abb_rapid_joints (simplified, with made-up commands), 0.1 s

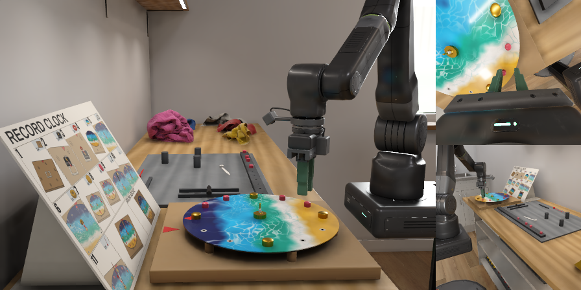R joints -49 30 93 0 56 80, 400 296 84, 0 0 -100, -50 -86 0, 26. Torso joints 413. Base. Camera 607 1142 344, -2 -98 -19, -100 3 0
MoveAbsJ [-49.4,30.3,93.5,-0.1,56.3,79.5], v10, fine, tool0;
g_MoveTo 25.6;
Set_torso [413.2];
Set_base [0.0,0.0,0.0];

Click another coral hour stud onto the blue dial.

MoveAbsJ [-44.1,27.0,97.2,-0.1,56.0,74.3], v300, fine, tool0;
Set_base [0.1,-0.1,0.0];
